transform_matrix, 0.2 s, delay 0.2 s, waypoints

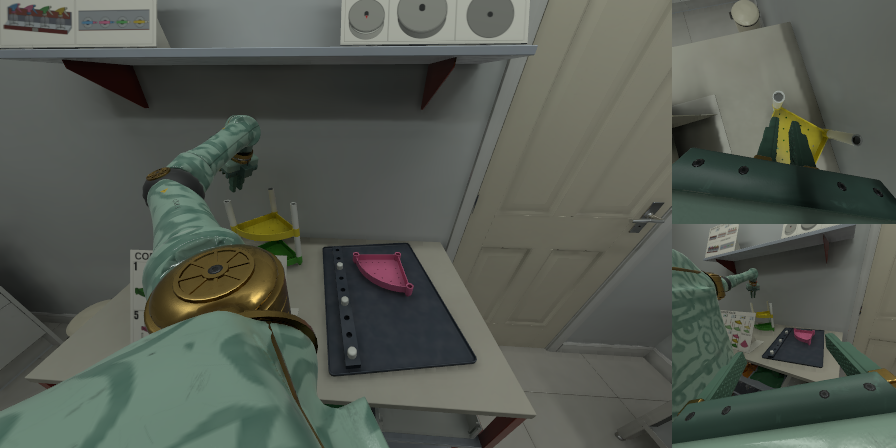R 344 -162 383, 1 100 -7, 99 0 17, 110. L 59 864 344, -26 38 -89, 84 54 -1, 15. Base. Head 66 32. Camera 75 82 637, 35 77 -53, 91 -41 0
right matrix: -0.165 0.986 0.013 0.344 0.071 -0.001 0.997 -0.162 0.984 0.166 -0.070 0.383; gripper: 0.110
left matrix: -0.477 0.840 -0.258 0.059 0.749 0.543 0.380 0.864 0.460 -0.012 -0.888 0.344; gripper: 0.015
base: 0.000 0.000 0.000
head: 1.146 0.558

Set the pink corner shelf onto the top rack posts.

right matrix: -0.166 0.986 0.013 0.344 0.071 -0.001 0.997 -0.162 0.984 0.166 -0.070 0.383
left matrix: -0.398 0.891 -0.216 0.104 0.801 0.453 0.392 0.813 0.447 -0.017 -0.894 0.313; gripper: 0.032
head: 1.143 0.559
